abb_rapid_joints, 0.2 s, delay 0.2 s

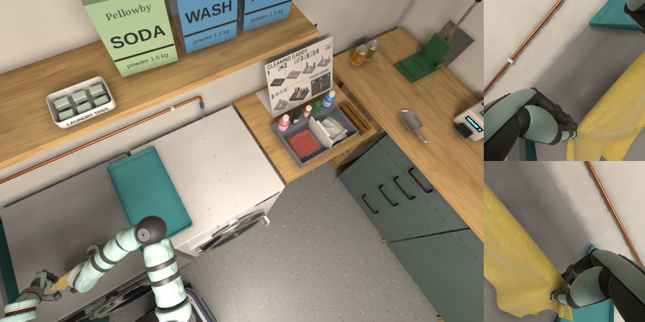R joints 114 49 -100 120 96 -95 130, 465 -94 112, -8 -16 -98, 99 -10 -6, 0, tips 13 32 105, 19 41 105, 3 41 105. L joints 117 57 -103 121 87 -71 112, 483 88 130, -6 0 -100, -99 10 6, 0, tips 12 -35 105, 19 -40 105, 3 -40 105. Torso joints 223. Base. Camera 116 -453 1234, 28 -27 -92, -60 -80 4
T_ROB_R: MoveAbsJ [113.7,49.0,-99.9,120.2,96.3,-95.1,130.1], vmax, fine, tool0;
T_ROB_R: g_MoveTo 0.0;
T_ROB_R: Set_thumb [13.0,32.2,105.1];
T_ROB_R: Set_index [19.2,41.3,105.2];
T_ROB_R: Set_middle [3.0,40.9,105.1];
T_ROB_L: MoveAbsJ [116.7,56.9,-103.2,120.6,86.8,-71.4,111.9], vmax, fine, tool0;
T_ROB_L: g_MoveTo 0.0;
T_ROB_L: Set_thumb [12.2,-35.3,104.8];
T_ROB_L: Set_index [18.6,-39.6,104.6];
T_ROB_L: Set_middle [3.0,-39.6,105.3];
Set_torso [223.3];
Set_base [0.0,0.0,0.0];

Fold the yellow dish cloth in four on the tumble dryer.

T_ROB_R: MoveAbsJ [110.2,48.6,-99.0,114.7,95.7,-92.0,123.5], vmax, fine, tool0;
T_ROB_R: Set_thumb [13.6,44.8,100.8];
T_ROB_R: Set_index [17.0,32.6,101.3];
T_ROB_R: Set_middle [3.4,37.7,103.4];
T_ROB_L: MoveAbsJ [114.8,54.2,-104.3,113.8,88.8,-68.0,105.8], vmax, fine, tool0;
T_ROB_L: Set_thumb [13.2,-46.2,100.6];
T_ROB_L: Set_index [17.1,-33.2,101.8];
T_ROB_L: Set_middle [3.4,-35.5,103.0];
Set_base [0.1,0.1,0.0];
